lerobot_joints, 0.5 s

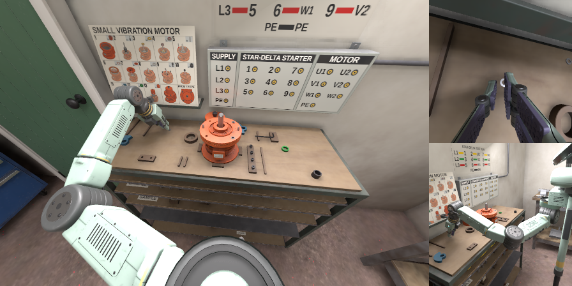R joints -79 84 69 81 93 80 -12, 791 359 55, 49 -11 -86, 16 -96 21, 12. Torso joints 619. Base. Head 9 43. Camera 238 13 494, 72 11 -68, 15 -99 0
{"j1.pos": -78.6, "j2.pos": 83.8, "j3.pos": 68.7, "j4.pos": 80.6, "j5.pos": 93.4, "j6.pos": 80.3, "j7.pos": -12.3, "grip.pos": 10, "t1.pos": 619.2, "forward.pos": 0.0, "left.pos": 0.0, "turn_left.pos": 0.0, "pan.pos": 8.7, "tilt.pos": 43.2}

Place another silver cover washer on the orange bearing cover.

{"j1.pos": -69.9, "j2.pos": 86.1, "j3.pos": 65.5, "j4.pos": 57.1, "j5.pos": 78.3, "j6.pos": 92.7, "j7.pos": -47.0, "grip.pos": 10, "t1.pos": 619.2, "forward.pos": 0.0, "left.pos": 0.0, "turn_left.pos": 0.0, "pan.pos": 8.7, "tilt.pos": 43.2}
